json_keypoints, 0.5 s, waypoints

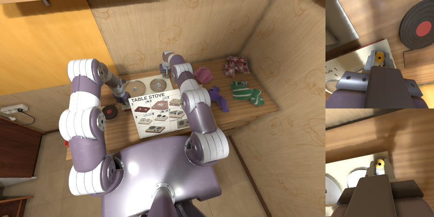R 688 -200 81, 25 0 -97, -2 -100 -1, 26. L 500 133 74, 0 -1 -100, 53 85 0, 27. Base. Camera 7 -15 827, 46 -11 -88, -23 -97 0
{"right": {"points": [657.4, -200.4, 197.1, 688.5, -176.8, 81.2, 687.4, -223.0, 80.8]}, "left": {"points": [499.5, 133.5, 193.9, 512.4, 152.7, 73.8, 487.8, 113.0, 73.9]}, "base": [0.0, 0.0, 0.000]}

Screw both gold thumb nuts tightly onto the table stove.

{"right": {"points": [658.6, -201.1, 196.8, 700.8, -187.2, 83.9, 677.6, -214.1, 77.7]}, "left": {"points": [500.0, 133.6, 193.9, 518.1, 137.9, 73.9, 483.5, 126.6, 73.8]}, "base": [0.0, 0.1, 0.000]}
